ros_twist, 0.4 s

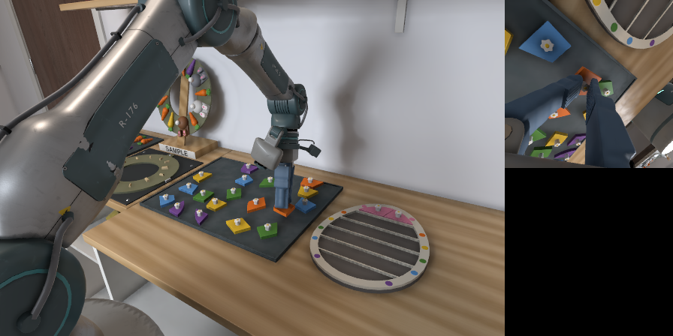R 440 402 53, -18 -29 -94, -50 -80 34, 12. Base. Camera 226 -283 496, 19 88 -43, 97 -24 -7

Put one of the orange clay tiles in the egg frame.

twist: {linear: {x: 0.108, y: -0.062, z: 0.034}, angular: {x: 0.02, y: -0.05, z: -1.32}}
gripper: {position: 0.008}
cmd_vel: {linear: {x: 0.000, y: 0.000}, angular: {z: 0.000}}
